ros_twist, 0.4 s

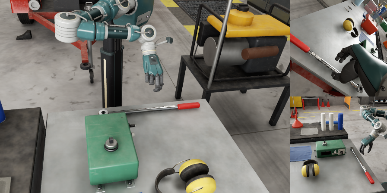R 403 -348 1020, 0 1 -100, 78 -63 0, 35, tips 15 21 124, 23 71 125, 6 72 125, -10 40 66, -22 39 60. Camera 840 -1214 1660, -39 71 -59, 85 53 7

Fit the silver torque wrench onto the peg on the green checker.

twist: {linear: {x: 0.027, y: 0.023, z: -0.060}, angular: {x: -0.01, y: 0.02, z: -0.20}}
gripper: {position: 0.034}
thumb: {thumb_x: -0.001, thumb_y: -0.014, thumb_z: 0.002}
index: {index_x: 0.000, index_y: 0.007, index_z: 0.001}
middle: {middle_x: 0.000, middle_y: 0.006, middle_z: 0.002}
ring: {ring_x: 0.000, ring_y: 0.000, ring_z: 0.005}
little: {little_x: 0.000, little_y: 0.000, little_z: 0.003}
